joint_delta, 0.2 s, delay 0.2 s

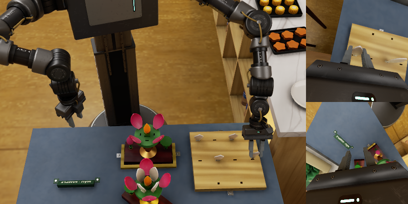R joints 107 33 -117 121 -68 4 129, 453 -232 264, 0 1 -100, -72 69 1, 38. L joints 73 46 -116 66 -18 -2 -79, 668 440 68, 53 -13 -84, -23 -97 0, 28. Torso joints 867. Base. Camera 1326 -138 1382, -61 14 -78, 25 97 -2

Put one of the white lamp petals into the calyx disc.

R500500500499500500499500 L579534524684409386556496 B500500500
